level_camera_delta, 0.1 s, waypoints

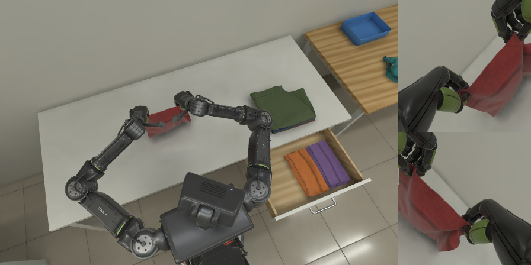R -107 1000 609, -8 98 16, -58 -18 79, 0, tips 13 50 120, 23 57 126, 4 58 126, -13 51 121, -28 53 109. L -272 998 544, -6 98 17, 10 18 -98, 0, tips 18 -48 121, 23 -58 125, 4 -54 124, -12 -52 121, -28 -53 109. Base. Camera 2066, -2 90 43, 100 2 0

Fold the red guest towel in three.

R504516485496500498500t507528482i497476489m501488494r500501500l500502500 L504517484497500498500t503471482i497521490m501507496r500499500l500499500 B500500500
